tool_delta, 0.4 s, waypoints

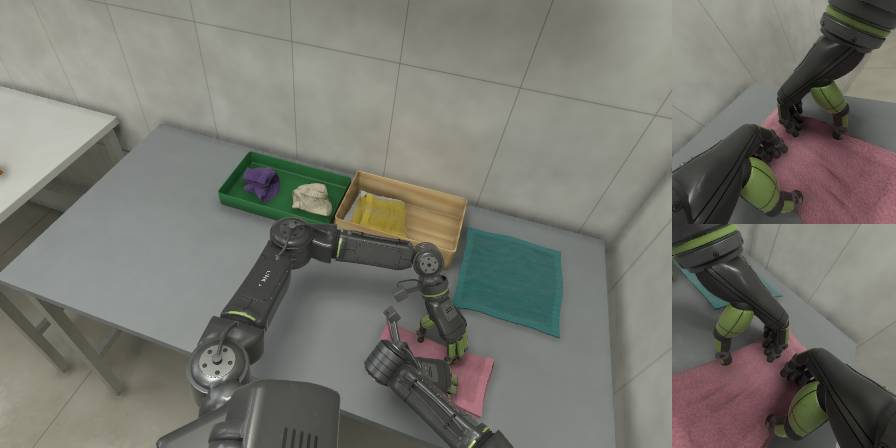R 222 952 403, 2 99 17, 100 -2 1, 57, tips 15 11 124, 21 83 125, 4 83 125, -13 83 122, -28 85 109. L 251 951 476, -12 98 -13, -65 2 76, 57, tips 15 -11 124, 21 -83 125, 4 -82 125, -12 -83 122, -28 -86 109. Base. Camera 972, 2 74 67, 100 -3 0

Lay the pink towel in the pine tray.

R500500503501500500490t500505500i500495500m500495500r500495500l500495500 L499500503500500500490t500494500i500505500m500504500r500505500l500506500 B500500500
